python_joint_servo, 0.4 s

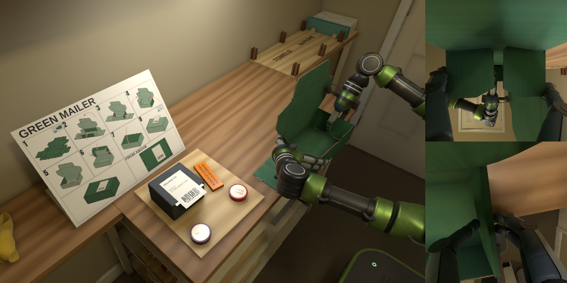R joints -7 10 100 33 -97 106, 541 -121 45, 9 -11 -99, -6 -99 11, 21, tips 0 -36 145, 12 2 145, -12 2 144. L joints 12 5 83 75 -62 165, 554 100 53, -1 -92 -39, 99 -5 10, 126, tips 0 88 137, 12 -84 142, -12 -85 141. Torso joints 662. Base. Camera 317 808 720, 49 -54 -68, -74 -68 1
right.servo_j([-0.123, 0.178, 1.743, 0.570, -1.688, 1.853])
right.gripper.move(0.021)
right.move_thumb(0.000, -0.036, 0.145)
right.move_index(0.012, 0.002, 0.145)
right.move_middle(-0.012, 0.002, 0.144)
left.servo_j([0.214, 0.094, 1.442, 1.317, -1.080, 2.885])
left.gripper.move(0.126)
left.move_thumb(0.000, 0.088, 0.137)
left.move_index(0.012, -0.084, 0.142)
left.move_middle(-0.012, -0.085, 0.141)
torso.move(0.662)
base.move(0.000, 0.000, 0.000)

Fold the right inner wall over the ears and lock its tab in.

right.servo_j([-0.135, 0.145, 1.771, 0.549, -1.640, 1.818])
right.gripper.move(0.000)
right.move_thumb(0.000, -0.017, 0.141)
right.move_index(0.012, -0.020, 0.135)
right.move_middle(-0.012, -0.020, 0.135)
left.servo_j([0.210, 0.096, 1.435, 1.316, -1.082, 2.883])
left.move_thumb(-0.001, 0.078, 0.142)
left.move_index(0.012, -0.073, 0.147)
left.move_middle(-0.011, -0.082, 0.142)
